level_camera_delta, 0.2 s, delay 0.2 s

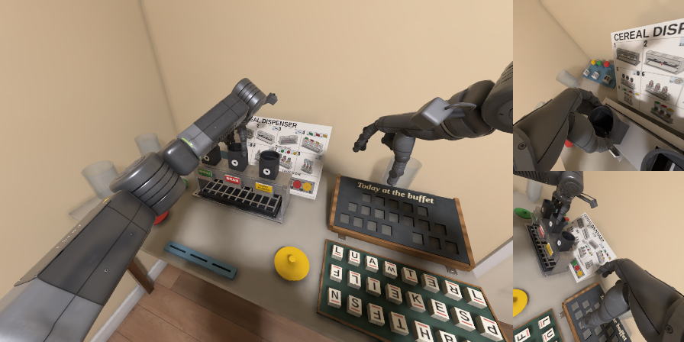R 251 227 337, -3 99 17, -24 -17 96, 89, tips 15 -6 125, 24 98 126, 6 99 126, -10 40 66, -22 39 59. L -74 332 586, 1 100 0, 63 -1 -77, 61, tips 15 -6 125, 24 -82 125, 6 -81 125, -10 -42 56, -22 -42 51. Base. Head 8 32. Camera 570, -1 60 80, 100 1 0

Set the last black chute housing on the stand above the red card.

R500500500t500500500i500501500m500501500r500500500l500500500 L500506500500500500485t502468495i499517498m500516496r500500500l501500500 B500500500
